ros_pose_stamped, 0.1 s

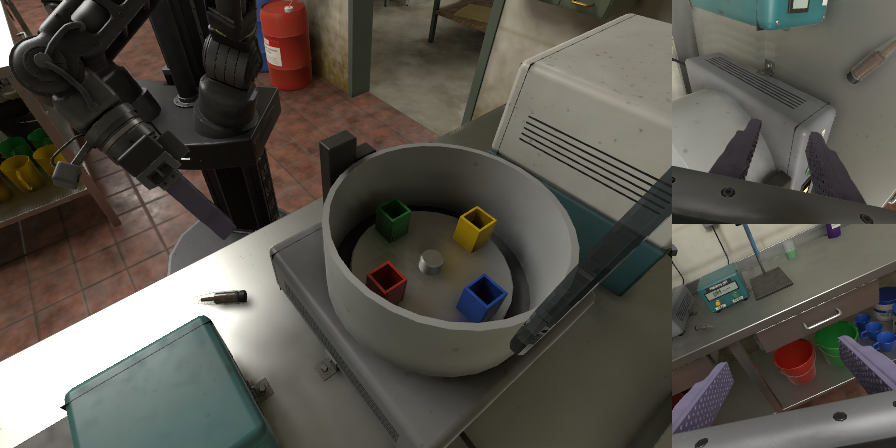R 346 -267 1078, 72 57 -40, 57 -81 -12, 110. L 525 345 1062, 17 66 -73, -65 -48 -59, 49. Camera 838 570 1445, -65 -13 -75, -16 99 -3
right_pose: {position: {x: 0.3462, y: -0.2674, z: 1.0781}, orientation: {x: -0.806, y: -0.221, z: -0.505, w: 0.215}}
right_gripper: {position: 0.1100}
left_pose: {position: {x: 0.5252, y: 0.3452, z: 1.0617}, orientation: {x: -0.859, y: 0.356, z: 0.053, w: 0.365}}
left_gripper: {position: 0.0485}

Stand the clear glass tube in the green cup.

right_pose: {position: {x: 0.3462, y: -0.2675, z: 1.0782}, orientation: {x: -0.806, y: -0.221, z: -0.505, w: 0.215}}
left_pose: {position: {x: 0.5328, y: 0.3121, z: 1.0395}, orientation: {x: -0.817, y: 0.419, z: 0.113, w: 0.379}}
